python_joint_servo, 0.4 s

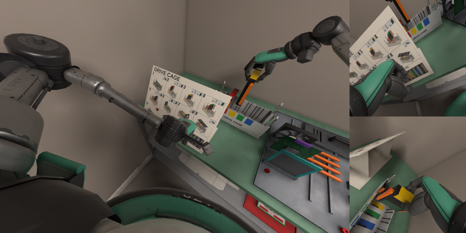R joints 76 35 -56 64 90 -73 -47, 627 -178 270, 14 -2 -99, 39 92 4, 20, tips 14 27 125, 24 62 126, 7 63 125, -10 43 56, -22 42 51. L joints 96 40 -119 138 33 -71 98, 332 42 120, 0 0 -100, -97 26 0, 9, tips 15 -29 124, 16 -64 125, 6 -44 75, -10 -40 66, -21 -39 60. Torso joints 359. Base. Head 17 49. Camera 88 21 562, 61 19 -77, 28 -96 -1
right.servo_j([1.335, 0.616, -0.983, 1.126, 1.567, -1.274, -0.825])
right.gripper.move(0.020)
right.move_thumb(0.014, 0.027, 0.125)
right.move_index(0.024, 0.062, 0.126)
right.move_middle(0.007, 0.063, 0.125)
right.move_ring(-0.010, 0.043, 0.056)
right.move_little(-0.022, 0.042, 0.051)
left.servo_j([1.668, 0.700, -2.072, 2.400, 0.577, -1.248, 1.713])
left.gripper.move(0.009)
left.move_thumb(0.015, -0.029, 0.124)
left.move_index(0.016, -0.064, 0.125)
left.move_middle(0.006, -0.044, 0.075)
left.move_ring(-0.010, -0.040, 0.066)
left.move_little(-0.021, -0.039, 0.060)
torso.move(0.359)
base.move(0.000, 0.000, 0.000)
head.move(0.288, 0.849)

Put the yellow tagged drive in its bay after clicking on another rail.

right.servo_j([1.287, 0.625, -0.983, 1.146, 1.556, -1.236, -0.834])
right.gripper.move(0.005)
right.move_thumb(0.017, 0.054, 0.114)
right.move_index(0.022, 0.048, 0.121)
right.move_middle(0.006, 0.052, 0.120)
right.move_ring(-0.010, 0.044, 0.055)
right.move_little(-0.021, 0.042, 0.051)
left.servo_j([1.668, 0.702, -2.073, 2.403, 0.575, -1.249, 1.714])
left.move_index(0.015, -0.064, 0.125)
left.move_middle(0.006, -0.043, 0.075)
head.move(0.287, 0.847)
